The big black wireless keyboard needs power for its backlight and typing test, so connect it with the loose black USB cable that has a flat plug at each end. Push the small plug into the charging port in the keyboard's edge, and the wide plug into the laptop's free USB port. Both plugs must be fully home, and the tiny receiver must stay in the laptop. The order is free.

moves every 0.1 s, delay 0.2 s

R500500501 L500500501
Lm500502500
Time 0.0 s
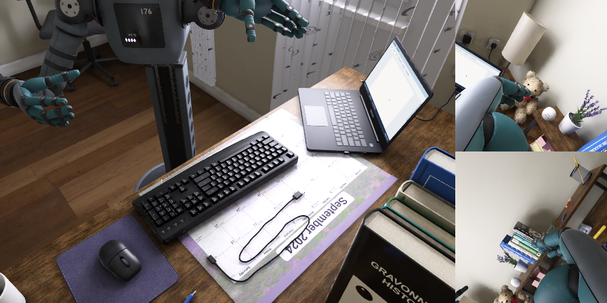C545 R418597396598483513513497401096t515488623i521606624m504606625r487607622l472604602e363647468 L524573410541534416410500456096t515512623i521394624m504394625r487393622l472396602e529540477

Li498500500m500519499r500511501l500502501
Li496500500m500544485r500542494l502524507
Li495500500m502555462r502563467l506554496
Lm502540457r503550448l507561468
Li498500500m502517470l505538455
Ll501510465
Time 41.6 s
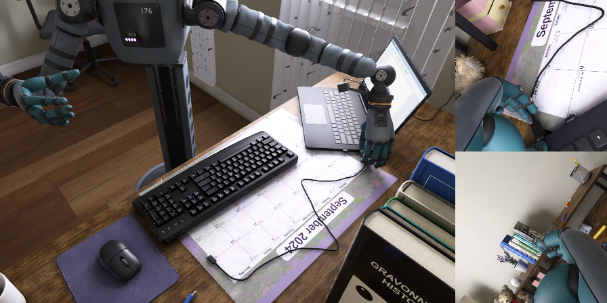C545 R418597396598483513513497401096t515488623i521606624m504606625r487607622l472604602e363647468 L598674426501600510507490599040t515482621i521428625m504427625r487406622l472405607e550617483

hold
L498509504501500500500
L497509505503500500500
Lt501500500
Lt503501500
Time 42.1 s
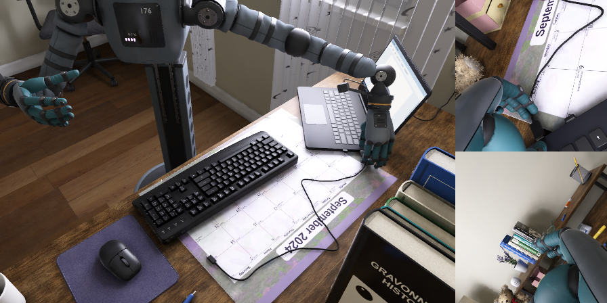C545 R418597396598483513513497401096t515488623i521606624m504606625r487607622l472604602e363647468 L598674426502599512507488599039t514482620i521428625m504427625r487406622l472405607e550617482

Lt504501500
Lt505501501
Lt506501501i500507500m500507500
Li501506501m499509499
Lt506501501m500511497
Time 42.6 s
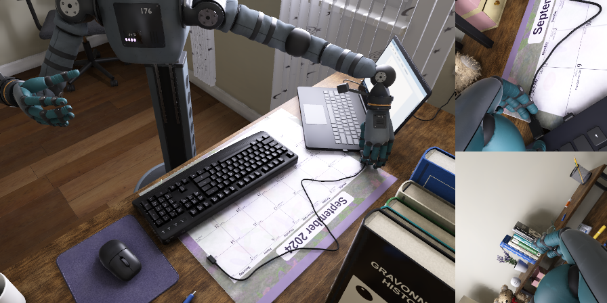C545 R418597396598483513513497401096t515488623i521606624m504606625r487607622l472604602e363647468 L598674426502599514507486599039t514481620i521428625m504427625r487406622l472405607e550616482

L497508503500499501500t506502501m500511496
Li500501500m501511497
L497508504m500510496
Lt507501500m501511496
L497508505m501511495
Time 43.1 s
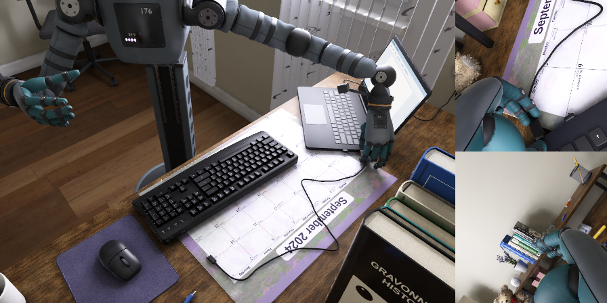C545 R418597396598483513513497401096t515488623i521606624m504606625r487607622l472604602e363647468 L598674426502599514507486599030t515482620i522434626m504439623r487406622l472405607e550616482

Lt506500500
Lt504500500
Lt502500500m500509496
Lt501500500
Lt500499500
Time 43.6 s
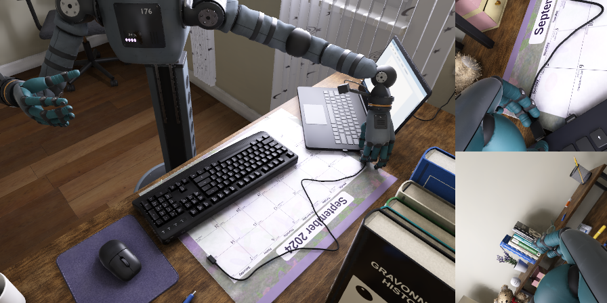C545 R418597396598483513513497401096t515488623i521606624m504606625r487607622l472604602e363647468 L598674426502599514507486599030t517482620i522434626m505441623r487406622l472405607e550616482

Lt499499500i499506499
Lt498499500i499514496
Li499514496
Lt498500500i500513495
Lt498499500i499513495
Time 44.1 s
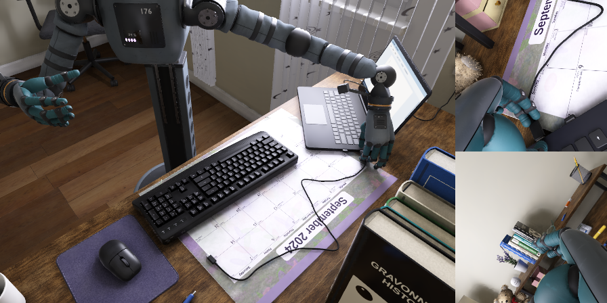C545 R418597396598483513513497401096t515488623i521606624m504606625r487607622l472604602e363647468 L598674426502599514507486599027t515482620i521440625m504441623r487406622l472405607e550616482

Li499513495
Li499513495
Lt499498499m500507497
Lt500498499
hold
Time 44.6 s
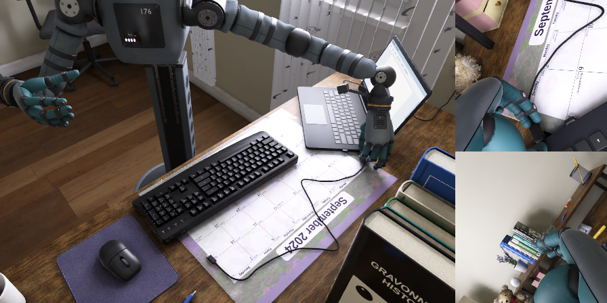C545 R418597396598483513513497401096t515488623i521606624m504606625r487607622l472604602e363647468 L597674425502599513506486599026t514483621i522443624m504442623r487406622l472405607e550616482

hold
L499509508t501498500
L500510509m501506497
L500511510
L500512510t501499500m501509496
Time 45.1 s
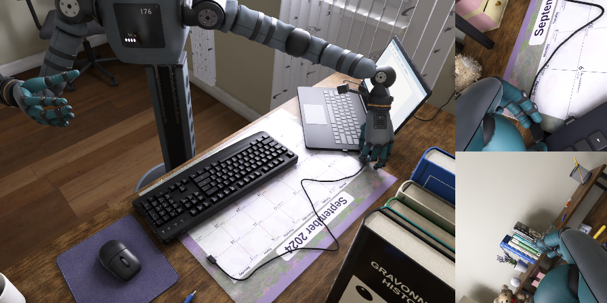C545 R418597396598483513513497401096t515488623i521606624m504606625r487607622l472604602e363647468 L597674426502599513506487599026t515483621i523444624m504442623r487406622l472405607e550616482

hold
hold
L500508506498500501500
L500504502496500501500
L500500499494500501500t500498499m500508496
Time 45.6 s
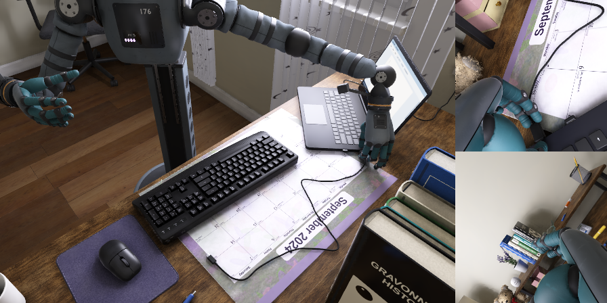C545 R418597396598483513513497401096t515488623i521606624m504606625r487607622l472604602e363647468 L598674426502599513506487599025t515483621i523443625m504442623r487406622l472405607e550616482

L499495496492500501500t499497499
L499488494490499500500t498499500i499506497
L498481492487499500500t499500500i499505497m500504498
L497478490486500501500e500499509
L497479490487500501500e501497508
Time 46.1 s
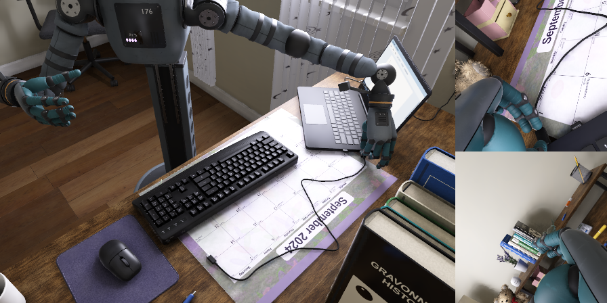C545 R419597396598483514513497401096t515488623i521606624m504606625r487607622l472604602e363647468 L598671423500600501506499600014t515481620i521455620m504451619r487406622l472405607e550618484

L498483493490500500500e501498505
L499489496493500500500e500499503
L499494499
hold
hold
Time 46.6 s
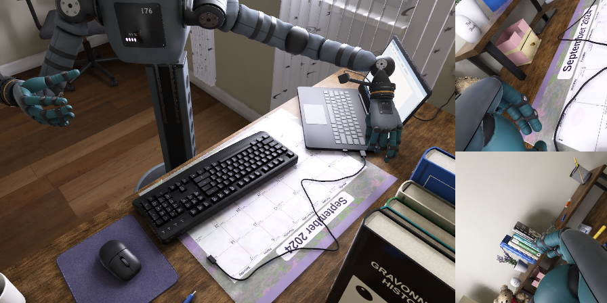C545 R418597396598483513513497401096t515488623i521606624m504606625r487607622l472604602e363646468 L597662417499598480506520598011t515482620i520457618m504453618r487406622l472405607e550618488

hold
hold
hold
L498500502
hold
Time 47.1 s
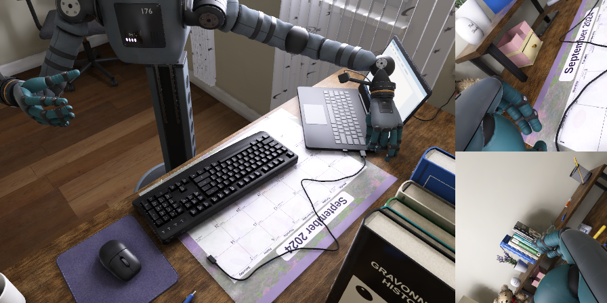C545 R418597396598483513513497401096t515488623i521606624m504606625r487607622l472604602e363647468 L597662417499598480506520598011t515482620i520457618m504454618r487406622l472405607e550618489

hold
hold
Lt500520504i497458509m502508473r501543482l504532501
Lt500525504i495444508m502504459r502555448l507555482
Lt501521503i497449503l506550455
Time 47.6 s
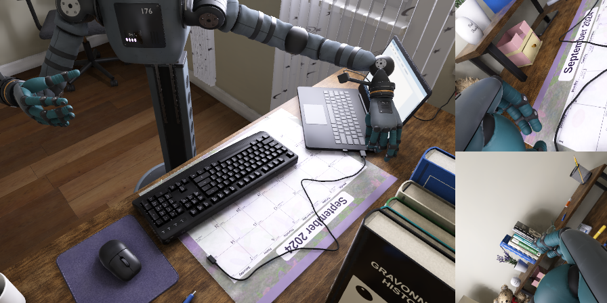C545 R418597396598483513513497401096t515488623i521606624m504606625r487607622l472604602e363647468 L597662418499598480506520598011t515482620i520457618m504454618r487406622l472405607e549618489

Li496477497l502521456
Lt500507499i498490497m500499496l500502475
Lm500499497r501500498
Lr501500498l501500498
Ll501500498
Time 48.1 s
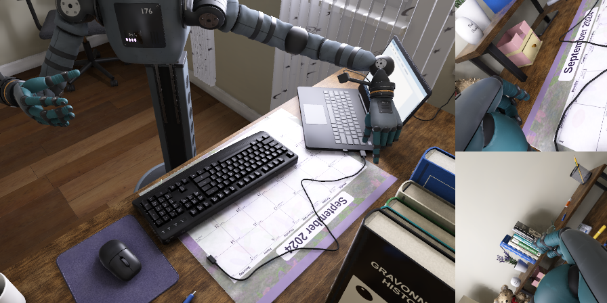C545 R418597396598483513513497401096t515488623i521606624m504606625r487607622l472604602e363647468 L597662418499598480506520598064t515507625i516399625m506458577r489461570l478462565e549618489

Lr500500498
Rt505503501i500503499
Rt534524502i501513494m500508499r500503499 Ll500499499
Rt557554489i503522488m500522494r499512496l498504497 Lr500499499
Rt552579468i505531477m500535486r497525488l494507495
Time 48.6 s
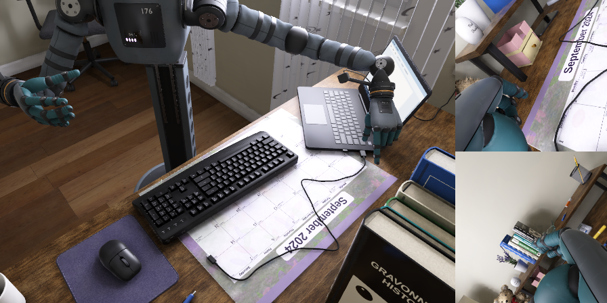C545 R418597396598483513513497401096t515488623i521606624m504606625r487607622l472604602e363647468 L597662418499598480506520598071t515512623i515395624m506457574r490461568l479462561e549618489

Rt514587454m500531484r496527484l491513489
Rt485565462m501521486r497519487l491515486
Rm501512489r498510491l494511489
Rt487509497i499501499m500505495r499504496
Rt496494506i494480515m499482512r500493506l498502498
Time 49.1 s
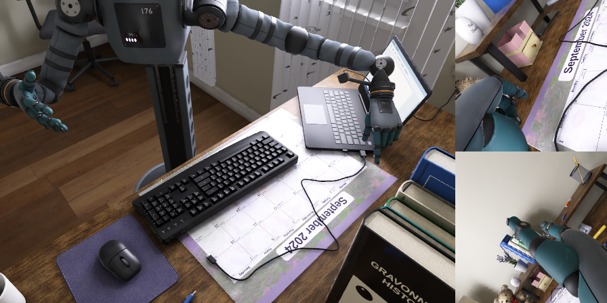C545 R418597396598483513513497401035t572591580i526637604m504647609r484637606l464614595e363647468 L597662418499598480506520598072t515512623i515395624m506457574r490460566l479461560e549618489

Rt494479512i491447525m499428519r502454519l501481511
Rt484466511i493424519m501400486r505413500l509440509
Rt472458501i498435505m503420456r506416461l515424480
Rt473463494i500462496m502465455r505451450l513447457
Ri501487497m501493479l508482465
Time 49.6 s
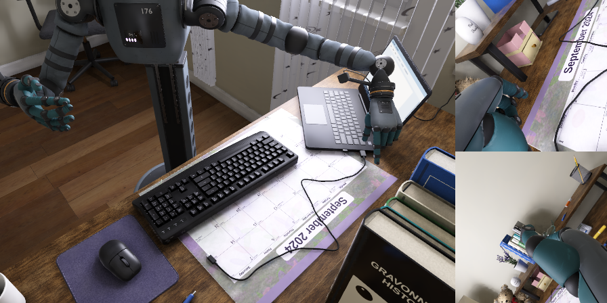C545 R418597396598483513513497401000t551582588i517587628m504578620r485589621l465592604e363647468 L597662418499598480506520598072t515512623i515395624m506457574r490460566l479461560e549618489

Rt491490497i500495499m500499493l503498486
Rt495497497i501495499r500500494l501500495
R500502502499500501500t497498498i500498500r500500495l500500496 L495499498499501500500t500491501i500505501
R501505504496499504500 L487498493499503499500t500485501i500511501
R502510507494498507500l500500499 L477496486499505498500t500486499i500512501
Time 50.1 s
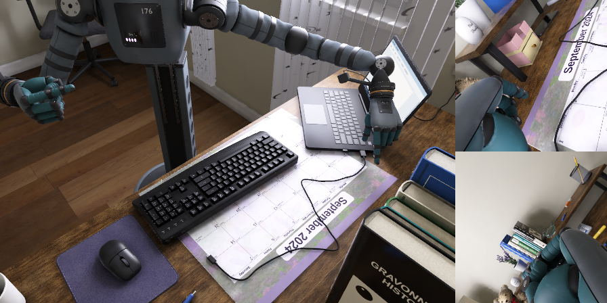C545 R418597396598483513513497401000t524546582i517550625m506543575r490540571l477538563e363647468 L597662418499598480506520598072t515512623i515395624m506457574r490460566l479461560e549618489

R503514509492498510500 L469494480499506498500t500489494i500513494e499501506
R504517511490498512500 L463494476499507498500t501489487i500513487e501497505
R505518511489498513500 L459493473499508497500t501489484i501512483
R505519512489497514500 L458493472499509497500t501491488i501510488e503493497
R505519512489497514500 L459493472498509497500t501489494i501510495e507483494
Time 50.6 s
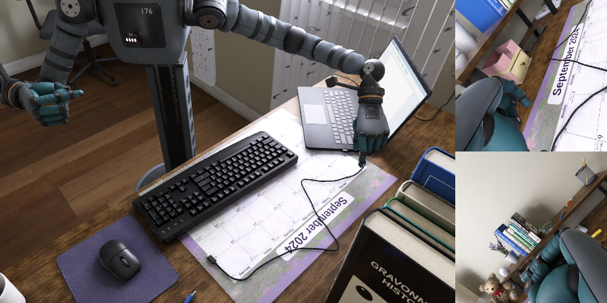C545 R420604400599500517517487402000t521544580i517547624m506543574r490540566l478539560e362647469 L584660408500598478516521596040t515491618i515416619m506457574r490460566l479461560e549619492

R506519512489497514500 L459493472498508497500t501490498i501510499e510471492
R506519512489497514500 L459492472498508497500t501494500i500501500e512458485
R506519512489497514500 L459493472498509498500t500497499i501503499m500500499r500500498l500500499e510454476
R506519512489497513500 L458494472498509498500t499504500i500502500m500500501r500500499e505460469
R507519511489497513500 L458495472499508497500t500501500i501505500m500500501e500468465
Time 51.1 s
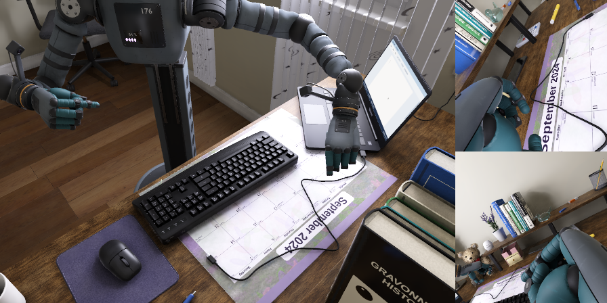C545 R424616406593531519528473408000t521544580i517547624m506543574r490540566l478539560e360646472 L561656392503597476533522592017t517476606i517430607m506457574r490460566l479461560e553606488

R508519509489498514500 L458497472500508496500t500498501i500503501r500500501e496473462
R509520506489498514500e498500500 L458500472500508496500t501496500e492482460
R511519501489497514500e501498495 L458503472501508496500t501496500e488490459
R514517497488497513500e487485489 L458505473502508496500t500494497i501507497m500500498r500499499l500500499e486496460
R515517494489497513500e469469485 L460505473501508496500t500499500i500501500m500500499r499500500l500500501e484501462
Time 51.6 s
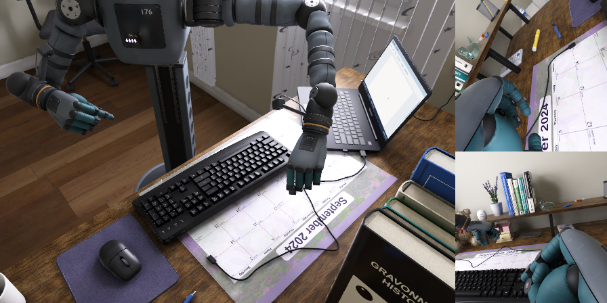C545 R427627410582556515539465415000t521544580i517547624m506543574r490540566l478539560e358647475 L540655377504597475547520586015t517475607i517434608m506457575r490460566l479461559e552589468

R512519494490498513500e474469483 L461505474501508496500t500499499i500502499l501500500e482504464
R511520494490498512500e492484484 L460505474502508496500t500501501i499497501m500500501r500500501l500500501e477504462
R514520494489498513500e505497484 L458505473502508495500
R516519493489498513500e511502484 L458505472501508495500
R515519493489498513500e513503485 L460505472501507496500
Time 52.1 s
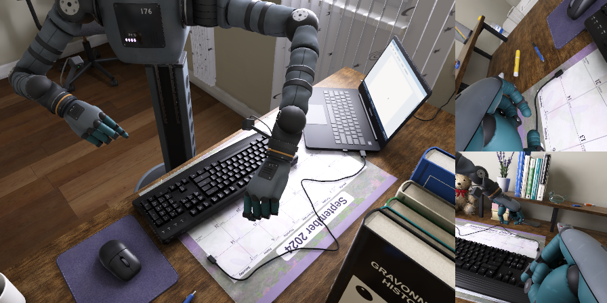C545 R435640406562579504555460427000t521544580i517547624m506543574r490540566l478539560e349636467 L516659360508597479563512577010t517471606i518436607m506457574r490460566l479461559e542589447

R515520494488498514500e514504486 L463505475501507496500
R515520495489497514500e515504486 L468504479501506496500
R514519495490497512500e515503487 L476502486501504497500
R512515496491498510500e513502490 L485501492500503499500
R509511497493499508500e509500491 L493500497
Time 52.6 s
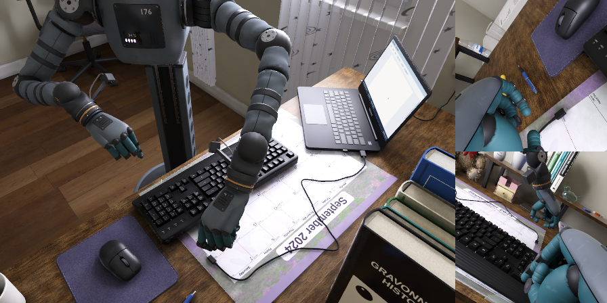C545 R443652401539591489569463438000t521544580i517547624m506543574r490540566l478539560e356637459 L495663345514597480574503568011t517471606i517435608m506457574r490460566l478461560e524593429

R505507499496500505500e505498493
R502503500498500502500
R500500501
hold
hold
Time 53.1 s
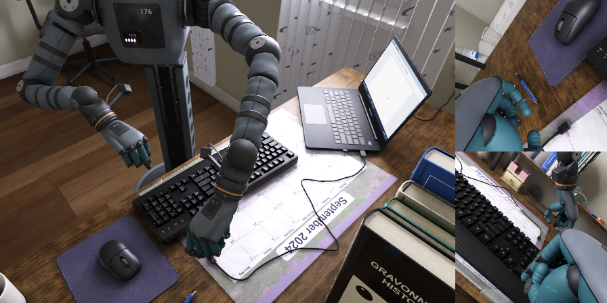C545 R447658399527594479575466444000t521544580i517547624m506543574r490540566l478539560e360637455 L491663342514597480575503566011t517471606i517435608m506457574r490460566l478461560e519594426

hold
hold
R499500502 L500498502
L501498502
L500498502
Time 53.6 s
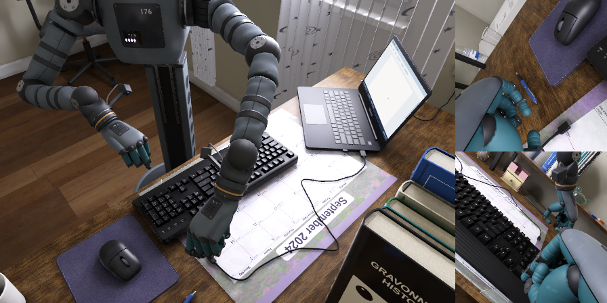C545 R447658399527594479575466444000t521544580i517547624m506543574r490540566l478539560e360638455 L491663342514597480575503566011t517471606i517435608m506457574r490460566l478461560e519594426

hold
hold
L499510502500499499500
L499521502500498499500
L499527503500498499500
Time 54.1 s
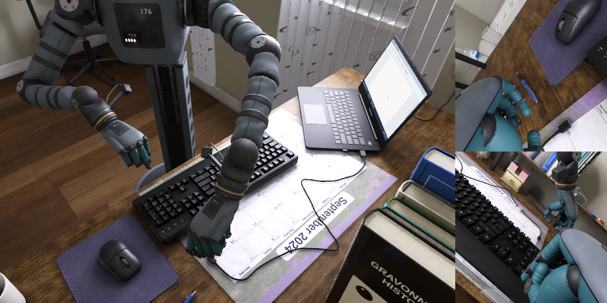C545 R447658399527594479575466444000t521544580i517547624m506543574r490540566l478539560e360638456 L491663342514597480575503566011t517471606i517435608m506457574r490460566l478461560e520594426

L500528503500498499500
L500522502500498500500
L499515502
L499511502
L499509502
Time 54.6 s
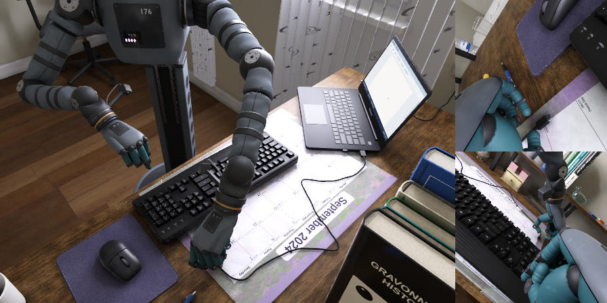C545 R447658399527594479575466444000t521544580i517547624m506543574r490540566l478539560e360638456 L491677342516597482573501569011t517471606i517435608m506457574r490460566l478461560e516603425

L499505503
hold
L500504503501500499500i500499501
Lt501501501
Li500499502
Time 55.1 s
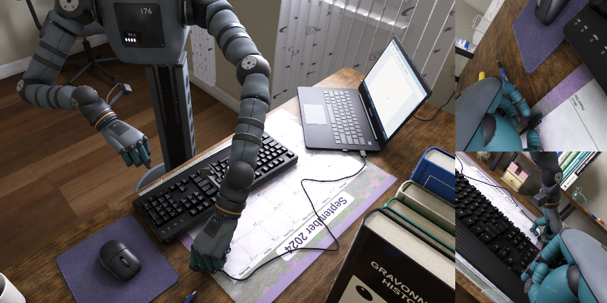C545 R447658399527594479575466444000t521544580i517547624m506543574r490540566l478539560e360638456 L491680342515597481572502569010t517471606i518435607m506457574r490460566l478461560e515606425

Lt501498501i500501502
Lt500496501i500504502
Li500504501
L500504504t500496500i500504501
Li500505501
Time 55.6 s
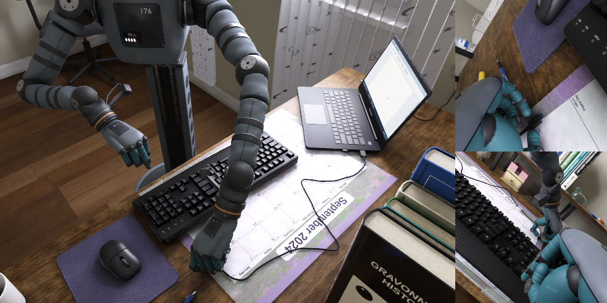C545 R447658399527594479575466444000t521544580i517547624m506543574r490540566l478539560e360638456 L491680342516597481572502569009t517470606i518436607m506457574r490460566l478461560e514606425

hold
Lt500498500i500504501
Lt501501500i500500501
Lt501495497i501505497m500500499r500500498l501500499
Lt502489493i502511493m500500497r500500497l501500497
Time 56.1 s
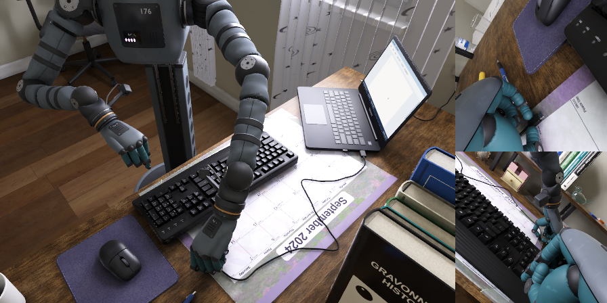C545 R447658399527594479575466444000t521544580i517547624m506543574r490540566l478539560e360638456 L491680342516597481572502569002t517466606i518441607m506457574r490460566l478461560e514606425

Lt502484491i503516491r500500497
Li503515492m500500497r500500497l501500497
Lt502484491i503516491m500500497r500500497
Lt502483491i503517491m500500497r500500497l500500498
Lm500500497r500500497l500500498
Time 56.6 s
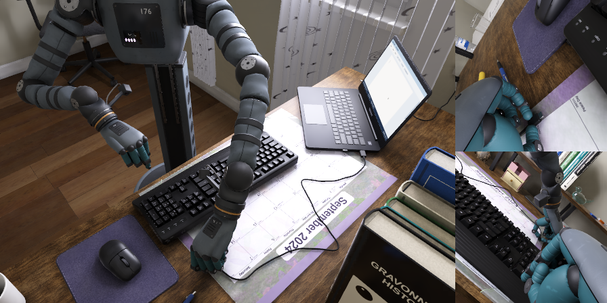C545 R447658399527594479575466444000t521544580i517547624m506543574r490540566l478539560e360638456 L491680342516597481572502569001t518465605i519442606m506457571r490460563l479461557e514606425

R500501501 L500503505t502483490m500500497r500500497l500500498
R503507498e501498496 L498498506
R507515495e502496493 L495493508500501499500m500500497r500499498l500499498
R509519494500500500500e504495490 L493491507499502499500
R510521494e505494489 L492492508498503499500t502486492i503513492m500499497r499499498l500499498
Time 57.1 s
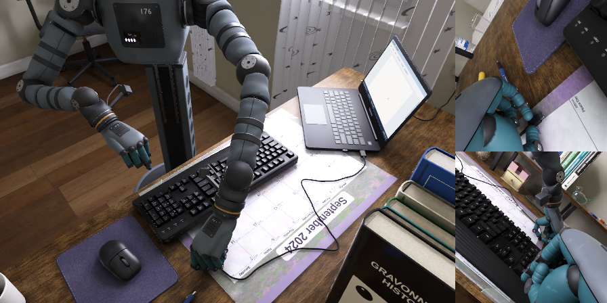C545 R448659399527594479575466444000t521544580i517547624m506543574r490540566l478539560e360637455 L491679343516597482572501569001t518465606i519443608m506457566r491460559l479461553e515605425

R508519494e505494490 L491495509498504498500t501491495i502509495
R505516496e504495492 L492497508497504498500t501492496i502507496r500499498l500499499
R502513499e502497495 L491498509497505498500m500499499
R501510501e501498497 L491498509497505498500r500498499
R500509501e501498498 L491498508497504498500
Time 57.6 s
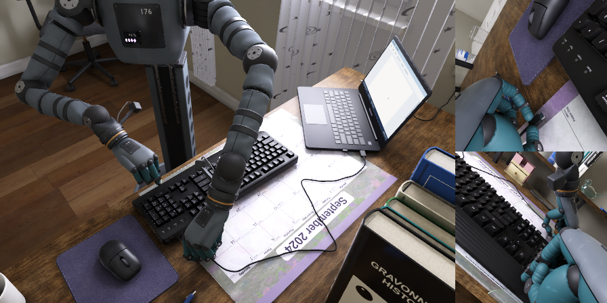C545 R452670395527594480575466444000t521544580i517547624m506543574r490540566l478539560e362635450 L487677346517596477576502564001t518465606i519443608m506456563r490459556l478459551e518599426

R499512502e501499498 L491499509498504498500
R498513502 L491499508498505498500
L492499507497505498500
L492498507497505498500e501495501
L492499508498505498500e499495499
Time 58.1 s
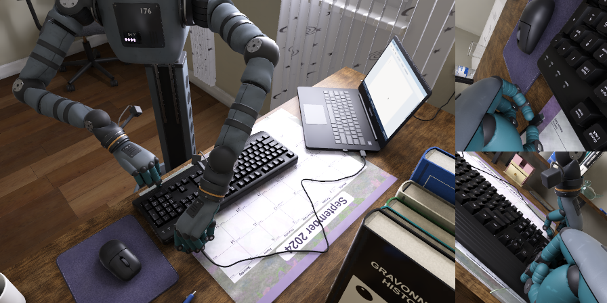C545 R453671395529593478575463445000t521544580i518546624m506543574r490540566l478539560e362633449 L482676350519594471582502557002t518465606i520443608m506455562r490457556l478459551e519595426

Ri499503501 L493499507498504498500e497494498
Ri499504501 L493499506498504499500e499495499
L495499505e499498499
R499513502i499504501 Le499498500
Ri499503501 Le499499500
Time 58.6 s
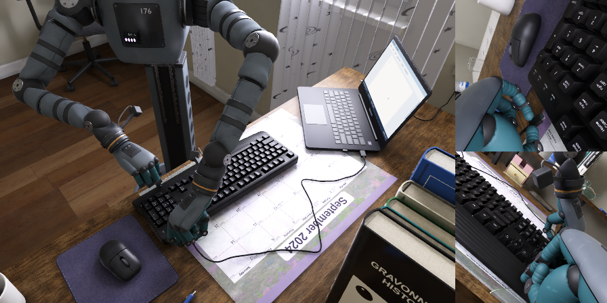C545 R453671395530593478575463445000t521544580i518546624m506543574r490540566l478539560e362633449 L478675353519591464587501549002t518465606i520443608m506455562r490457556l478459551e518591426

Ri499506502 Le500501500
Ri499504501e502503501 L501500501499500499500e501501500
Ri499506502 L501499501e500501500
Le500501499
hold
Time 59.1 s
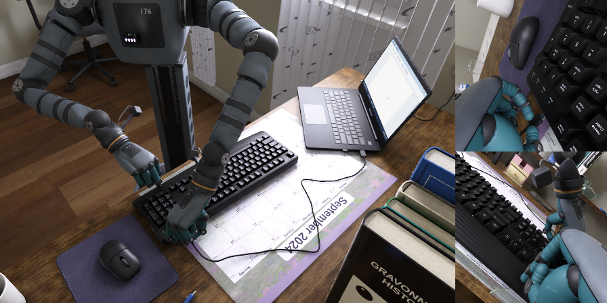C545 R453672395530593478575463445000t521544580i518546624m506543574r490540566l478539560e362633449 L478675354519591464587501549002t518465606i520443608m506455562r490457556l478459551e518591426

Ri499507502 L500500501500500501500
L499501502500500503500
Ri499508502 L498501502499501505500
L498501503498501506500
L499501503498501506500
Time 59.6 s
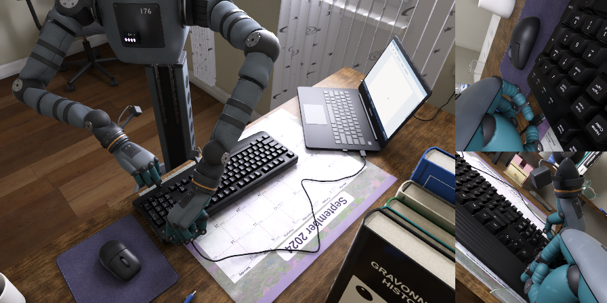C545 R453672395530593478575463445000t521544580i518546624m506543574r490540566l478539560e362633449 L477675354518591463587503549002t518465606i520443608m506455562r490457556l478459551e519592426

L498501503498501505500
Ri498509502 L500501503499501504500
L498500503499500503500
L499500503
L497498503
